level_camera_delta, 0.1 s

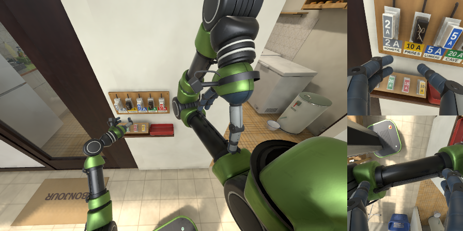R 111 218 212, -2 100 1, -23 -1 97, 126, tips 0 -75 146, 12 74 147, -12 74 147. L -304 495 509, -8 22 97, 99 -6 9, 43, tips 0 31 145, 12 -29 147, -12 -29 147. Base. Camera 1530, 0 67 74, 100 0 0

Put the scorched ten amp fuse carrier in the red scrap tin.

R500500500 L521464508517505505501t500500500i500500500m500500500 B500500500
